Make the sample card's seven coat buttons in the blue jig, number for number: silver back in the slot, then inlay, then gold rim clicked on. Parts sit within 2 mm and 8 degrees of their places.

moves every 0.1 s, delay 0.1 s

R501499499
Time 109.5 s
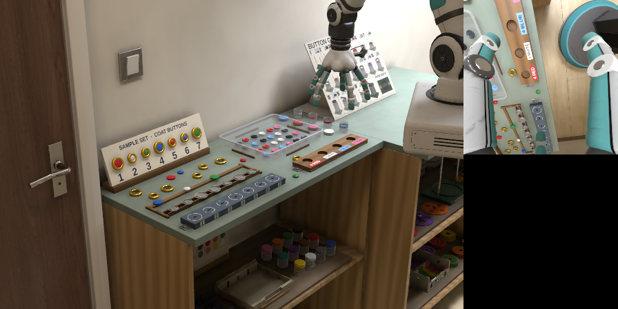C524 R580686772500600500470500405158t500410647i585472647m553573647r447573647l415472647e616549712

B503501500
B511504500
B522508500
B532512500
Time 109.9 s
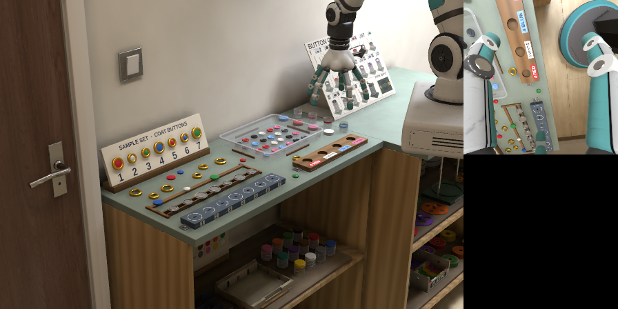C524 R578685772500600500470500405158t500410647i585472647m553573647r447573647l415472647e614549712

B540515500
B545517500
B546518500
B545517500
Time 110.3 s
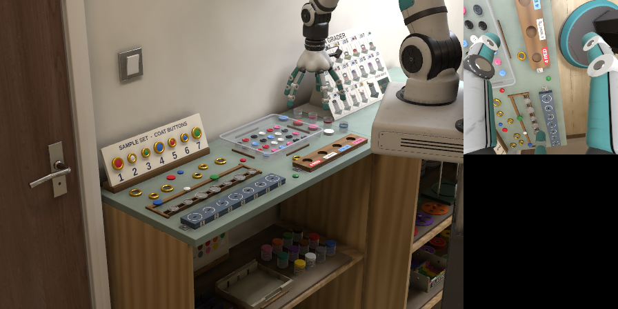C524 R558686771500600500470500405158t500410647i585472647m553573647r447573647l415472647e597549712

B541516500
B535513500
B526510500
B516506500
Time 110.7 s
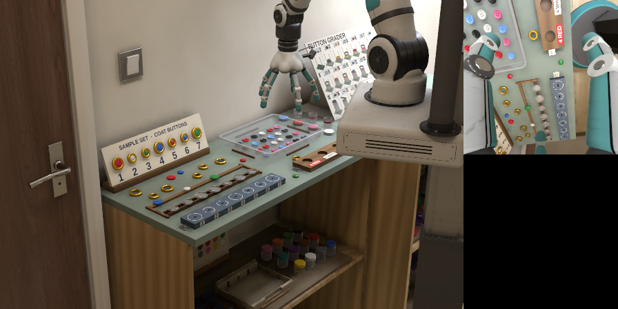C524 R541686770500600500470500405158t500410647i585472647m553573647r447573647l415472647e578549710

hold
hold
hold
hold
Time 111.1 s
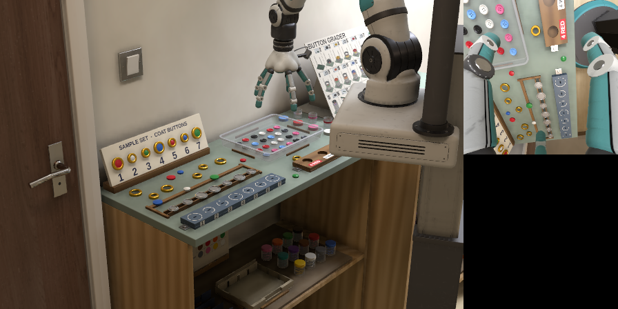C524 R537686769500600500470500405158t500410647i585472647m553573647r447573647l415472647e574549710

hold
R499500500
hold
hold
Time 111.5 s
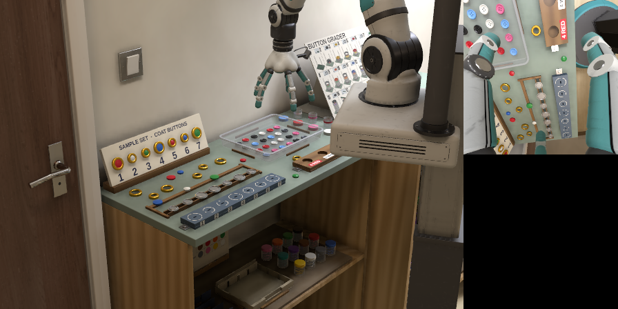C524 R537686770500600500470500405158t500410647i585472647m553573647r447573647l415472647e574549710

hold
Ri503499499l497499499
Ri511497495l489497495
Ri514496493l486496493
Ri522493485l478493485
hold
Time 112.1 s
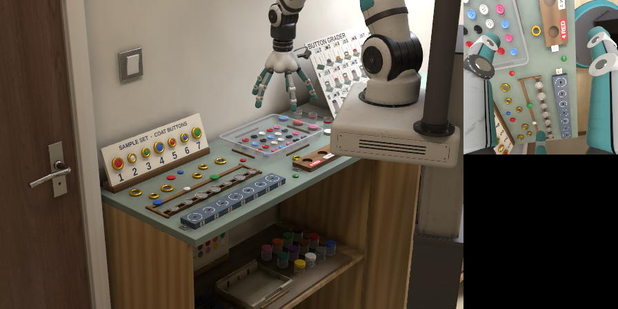C524 R537686770500600500470500405158t500410647i592470644m553573647r447573647l408470644e574549710

Ri512496491l488496491
Ri506498495l494498495
hold
Rt500501500
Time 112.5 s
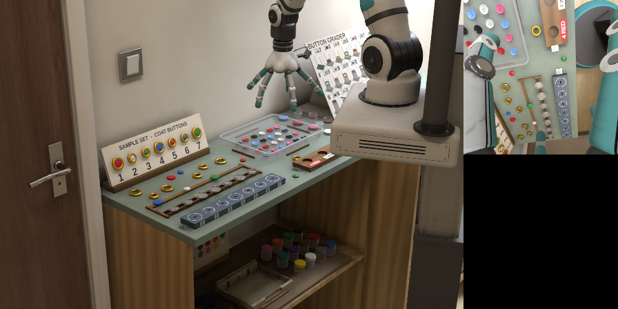C524 R537686770500600500470500405158t500410647i611464631m553573647r447573647l389464631e574549710

R498496497500503500500t500504500m498497500r502497500
R494491494500507500500t500507500m496494500r504494500
R487490488500515500500t500509500m494492500r506492500
R481493481500524500500t500510500m494492500r506492500
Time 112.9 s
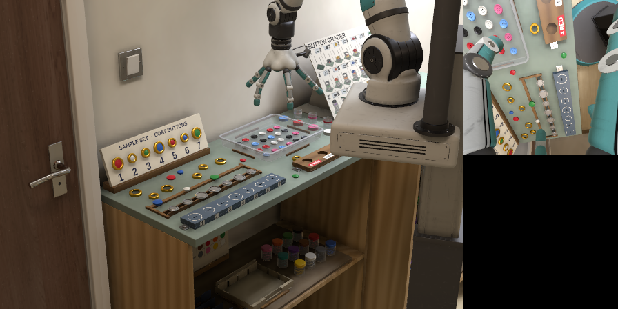C524 R535684768500600500462500407152t500416647i613463629m549568647r451568647l387463629e574548709

R476497477500530500500t500508500m494492500r506492500
R473499475500532500500t500507500m494491500r506491500
R472499474500534501500t500505500m494491500r506491500
R472499474500534501500t500506500m494491500r506491500
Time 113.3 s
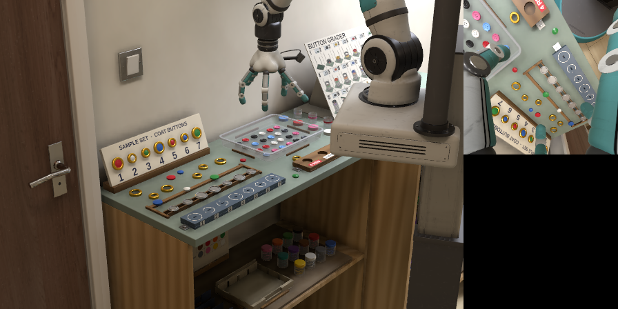C524 R524683758501600500426501433127t500427647i613463629m542557647r458557647l387463629e571547705

R473502475500534500500t500506500m494491500r506491500
R473506475499534500500t500507500m493491500r507491500
R472515475499534501500t500508500m493491500r507491500
R472527475500534501500t500508500m493491500r507491500
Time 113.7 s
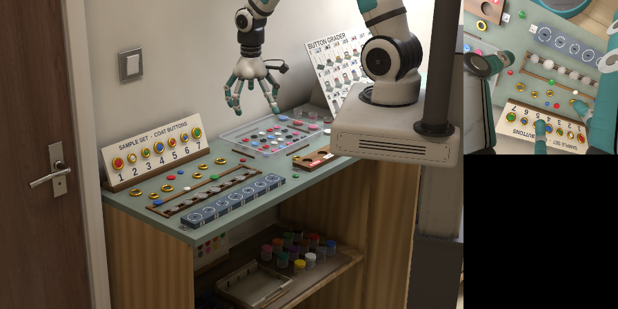C524 R512685747501600500403501477104t500435647i613463629m534547647r466547647l387463629e566548701

R472537475500534501500t500509500m493491500r507491500
R472543475500534501500t500508499m493491496r507491496
R473545475500534501500t500508499m493491492r507491492
R473545475500534501500t500509500m493491489r507491489
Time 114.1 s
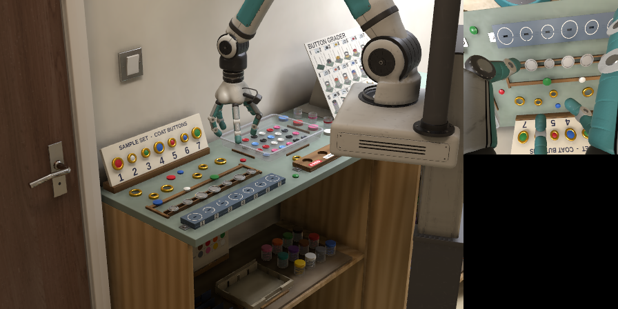C524 R499701737500600500404500528078t500446646i613463629m525535645r475535645l387463629e552555703

R475545476500532501500t500510499m494491489r506492489
R477546478500530501500t500511495m497496494r503496494
R482544484500523501500t500511491m498496497r502496497
R489541490499514501500t500511489m499498499
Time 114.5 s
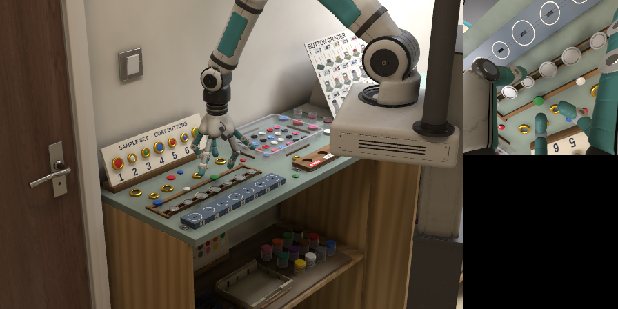C524 R488721727501600501426500567054t500459643i613463629m519526633r481526633l387463629e536569704

R496532496499507501500t500506493
R500521499t500503496
R501509500t500502498
R501502500t500503499
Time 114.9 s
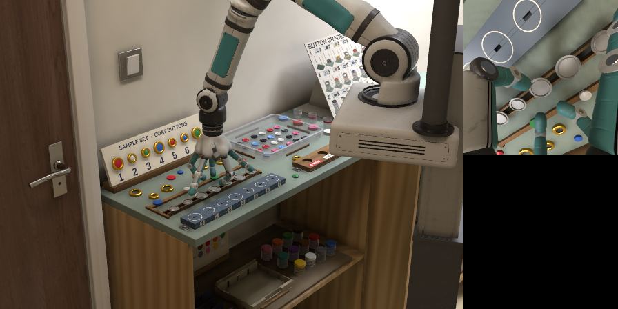C524 R486734725500600500433500574046t500467634i613463629m518524633r482524633l387463629e528579706

Rt500505499i498500501m496495497r504496497l502500501
Rt500500499i499500500m499500500r501500500l501500500
Rt500501499i499500500m498498499r502498499l501500500
Rt500499500i502500499m502503501r498502501l498500499
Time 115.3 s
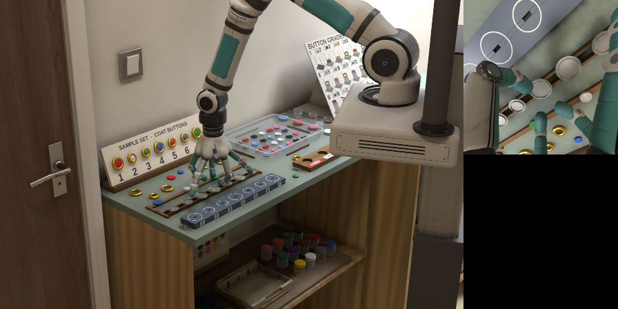C524 R486734725500600500433500574041t500470632i611464630m516522632r484523632l389464630e528580706

Rm502502501
R502498501
hold
hold
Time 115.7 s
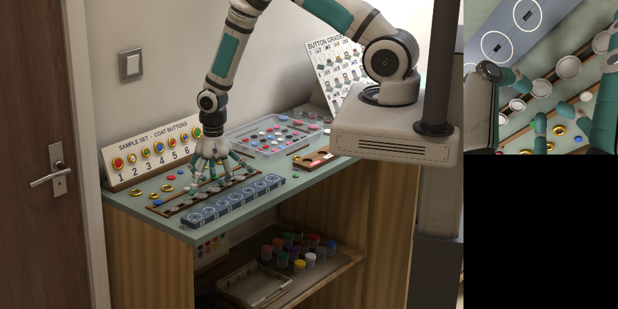C524 R486734725500600500433500574044t500470633i613464629m518524632r483524632l387464629e528580706

hold
R501505500
R501510500
R501512500
R501512500t500502500m499499500r501499500
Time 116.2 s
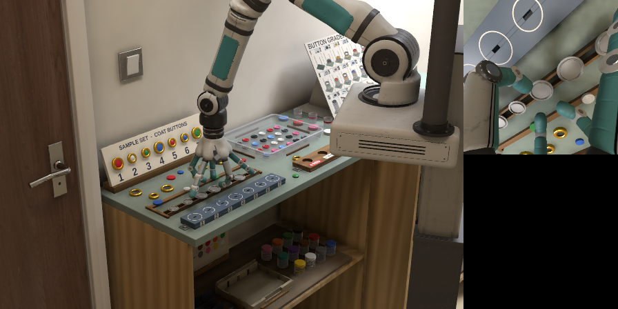C524 R486735725500600500433500574044t500470633i613464629m518524633r482524632l387464629e527582706

R501511500t500503499i499500500m499499499l501500500
R501508500t500504499i497501503m498497499r502498499l503501503
R501504500t500503500i500499499m498498500r501498500l500499499
Rt500504501i501499499m498497501r503496501l499499499
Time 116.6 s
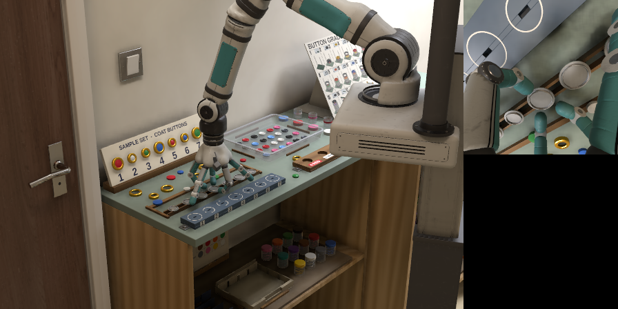C524 R486741725500600500433500574040t500473632i612464630m517523632r483523632l388464630e525585707

Rt500504501m498497501r502497501
Rt500504500m497496500r503496500
Rt500500499m500499499r501499499
Rt500501498i501500499m499499498r502498498l499500499
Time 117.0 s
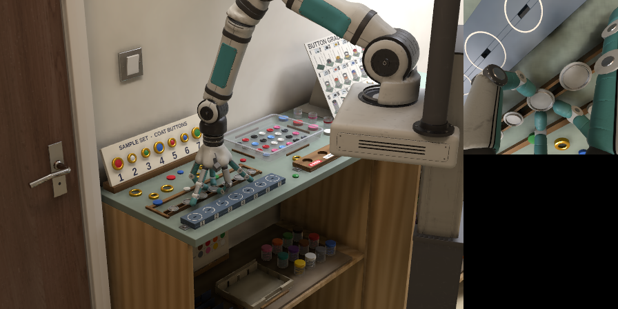C524 R486741725500600500433500574033t500476633i611464631m515520633r485520633l389464631e525586707

Rt500503498i498501502m498498498r502497498l502501502
R501499501i496501503l504501503
R503494501500498500500i496501504l504502504
R506488502500495500500i496501503m499499500l504501503
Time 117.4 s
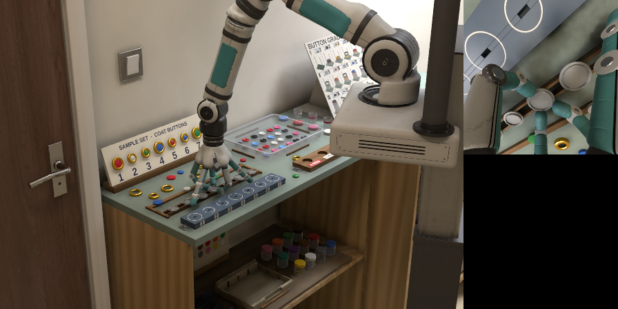C524 R486741725500600500433500574032t500476632i609464633m514520632r486520632l391464633e525586707

R515481505500486500500i495502504r501497498l505502504
R525479509500475500500
R534484512500466500500i496502503m500499499l504501503
R539493514500460500500
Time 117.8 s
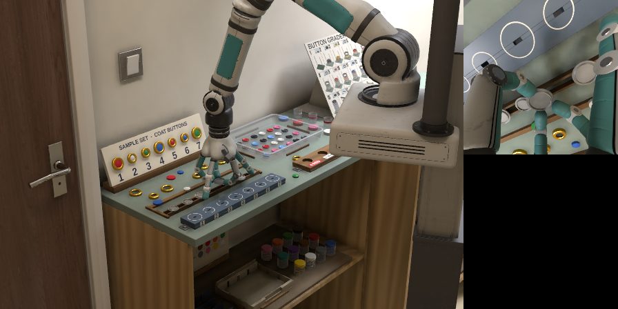C524 R492734727500600500419500558031t500477632i603466638m514519632r486520633l397467637e530579708

R542498515500457500500
R542499515500457500500i498500501m500499500
R542499514501457500500
R541499514501457500500i498501501
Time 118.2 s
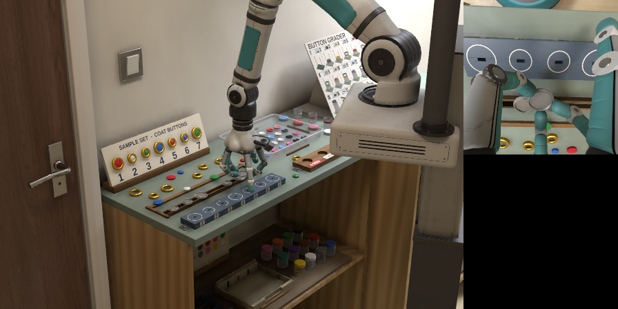C524 R507733732500600500400500509032t500477632i601468639m514519632r486520633l399467639e537574714

R539500514500459499500i498501501
R534502512500465499500
R527504509500472500500t500503498i498500501r501496498
R516507505500483500500
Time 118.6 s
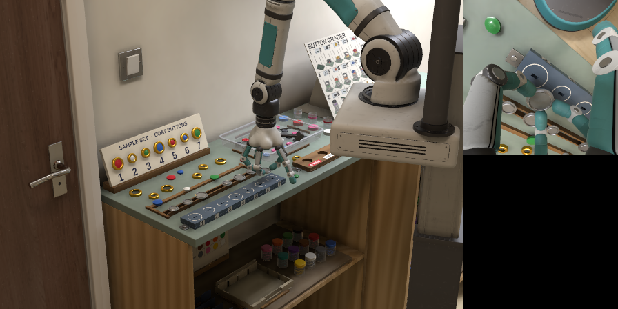C524 R525733739500600500416500445032t500477632i598468641m514519632r486520633l399467639e545572721

R507508502
R502505500501498499500
hold
hold
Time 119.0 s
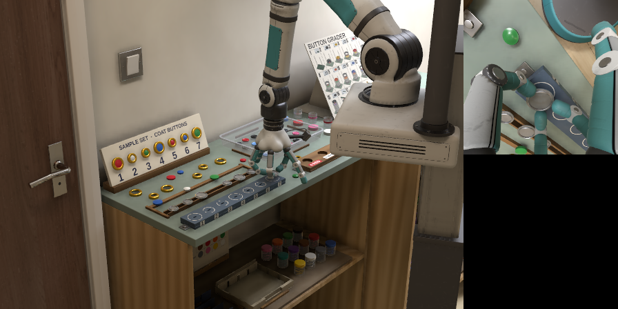C524 R529736740500600499426500433031t500477632i597468641m514519632r486520633l399467639e545574724

hold
hold
R500501499
R500504498
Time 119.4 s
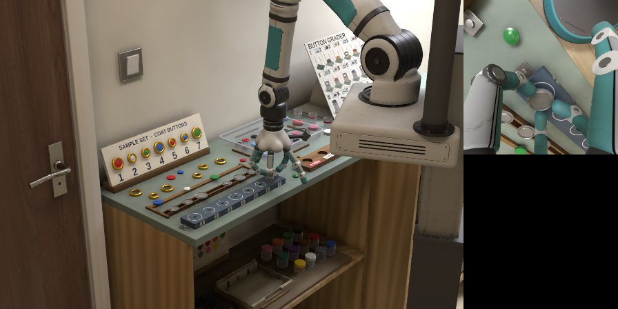C524 R529736740501600500426501432031t500477632i596468641m514519632r486520633l399467639e545574724

R500505498
R501505499500500501500
R501505500
R501504500
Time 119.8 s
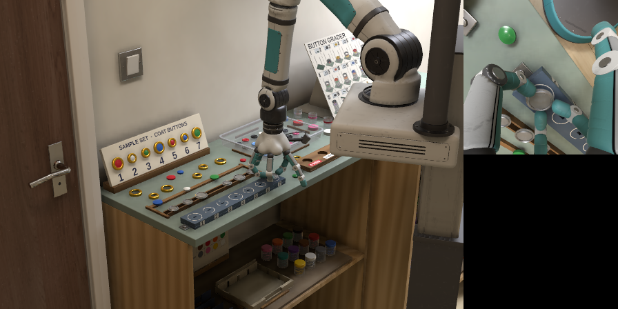C524 R529738740500600500426500432031t500476632i596468641m514519632r485520632l399467639e544576725

R500503500
hold
hold
R501499500t500502498m499499499r500497499
Rt500501500m499500500r500499500
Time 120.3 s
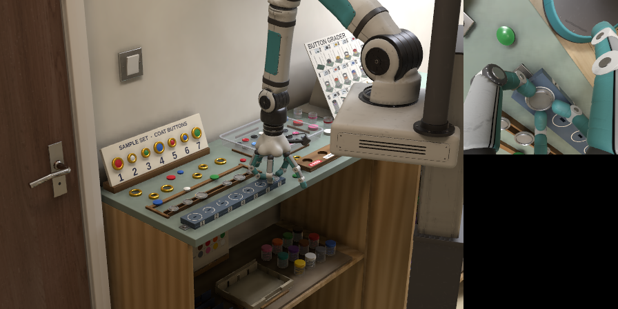C524 R529739740500600500426500433031t500476632i596468641m514519632r486520632l399467639e544577726

Rt500499500m500501500r500501500
R500498500m501501500
R499493500500501500500t500499500r499501500
R495488500500503500500t500498500i501500499m502502500r498502500l499500499
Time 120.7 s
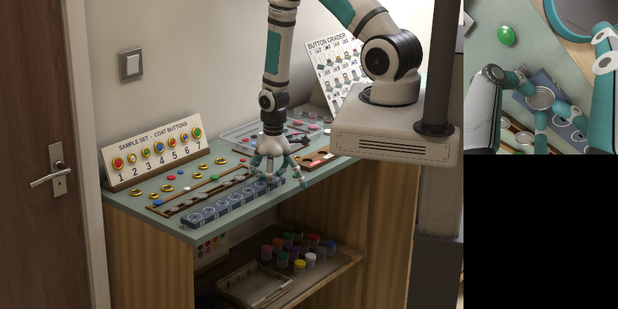C524 R529739740500600500426500433033t500476632i596468641m514519632r486520632l399467639e544577726

R483487503500509500500t500497500i503499498m502502500l498499498
R469490505500516500500t500501500i509497494m499500500r501499500l493498495
R454494508500523500500i510497493l491497493
R444498509500527500500t500502500i510497493l492498493
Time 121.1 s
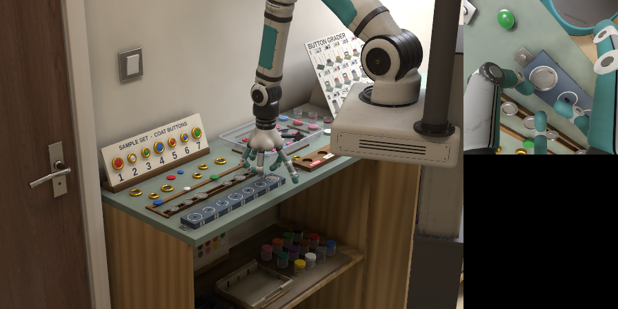C524 R522735741500600500418500443037t500474632i600467639m516521632r484522632l397466637e543574722

R440499510499529500500i508498494l495499495
R442499510500529501500i505498495
R452501508500524501500i503499497m500500501
R465504506500518501500
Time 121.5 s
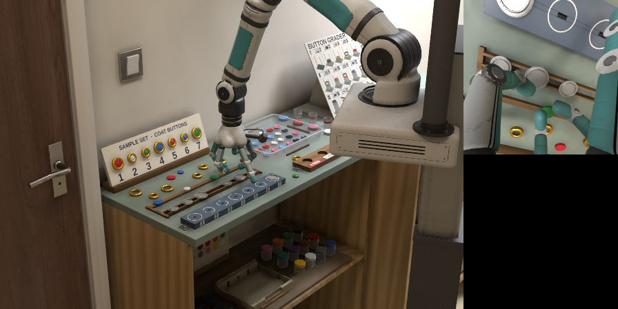C524 R496734746500600500402500481033t500476632i611464631m514520632r486520632l392465634e534581718

R481506504500511501500
R492507501i504499496l496498496
R498505500500501500500
hold
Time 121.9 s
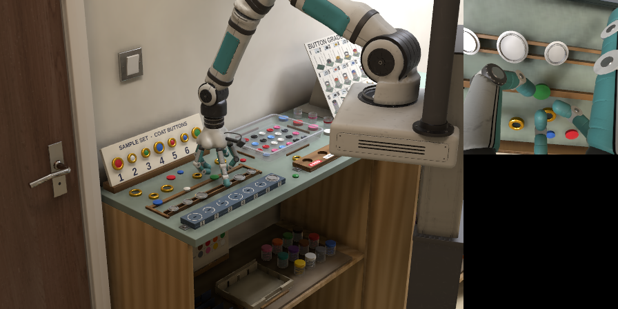C524 R486737747500600500400500499033t500476632i610464632m514520633r486520632l392465634e530587718

hold
R501498500500500501500l496499496
hold
hold
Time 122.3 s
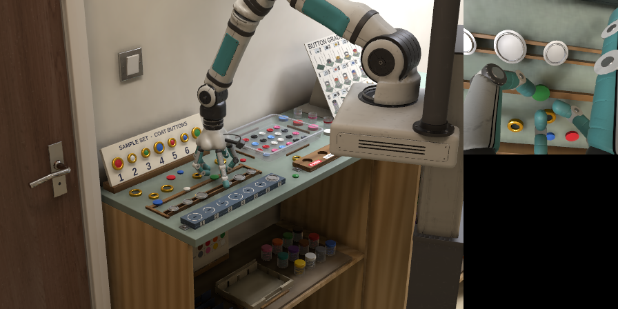C524 R486738747500600500400500500033t500476632i611464631m514520633r486520632l391464633e530587718

R502504500
R502509501t500501500i502499498m499499500r501499500
R501510501t500502499m499498499r501498499l497499497
R500508500t500501500m499498500r501499500l496499496
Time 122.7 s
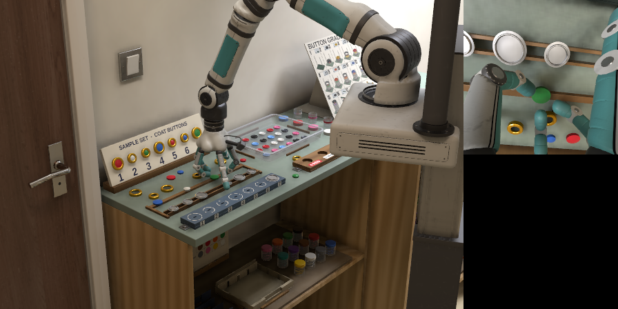C524 R486739747500600500400500500032t500476632i611464631m514520633r486520632l391465633e529589719

Rt500504500m498496500r502497500
Rm497496500r502497501
Rt500504500m497496500r503496500
Rt500504500m497496500r503496500
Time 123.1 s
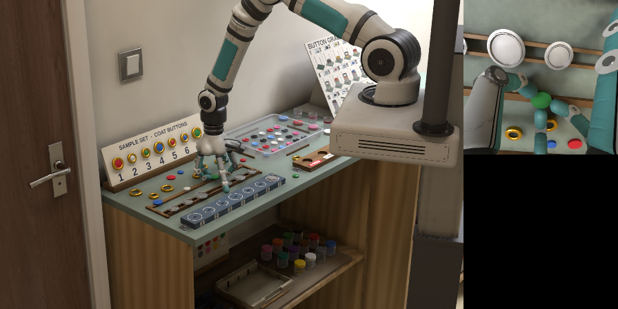C524 R486742747500600500400500500025t500479632i611464631m512516633r488517633l391465633e529591719

R501500500t500501499m499499499r501499499l497499497
Rt500502498i499501501m498497497r501498498l499499499
Ri496502504r501498497l502501502
R502499500t500504498i494502505r502497498l504501503
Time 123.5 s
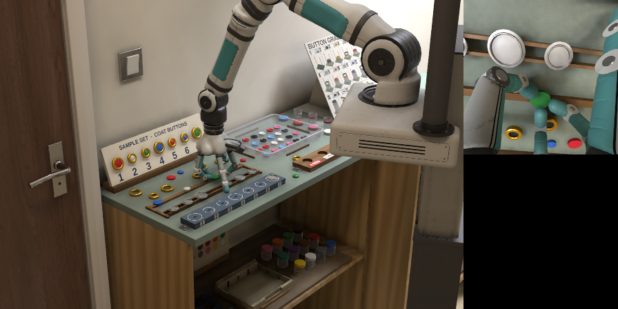C524 R486742747500600500400500500022t500480632i611464631m511515633r489516633l391465633e529591719

R503494499500501500500i495502504l505502504
R507488499500503500500t500503498i496501503m499498499r502498499
R519480497500508500500t500502499i497501502l503501502
R534477494500514500500r501498499
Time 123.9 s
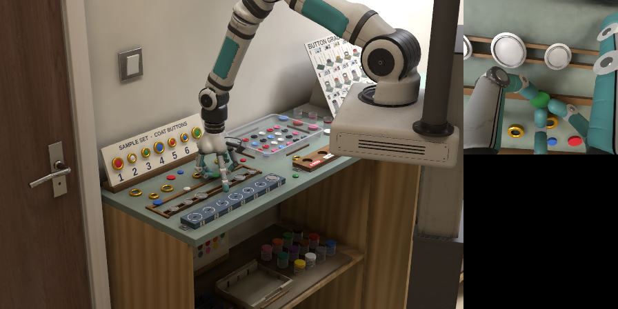C524 R486740747500600500400500501022t500481632i604466637m511515632r489516633l396466637e530588719

R548483492500521500500
R558492491500526500500t500503498i498500501l502500501
R561498490500527500500i498501501r501497498l503501501
R559499490500526500500t500504498i497501502m498498499l503501502
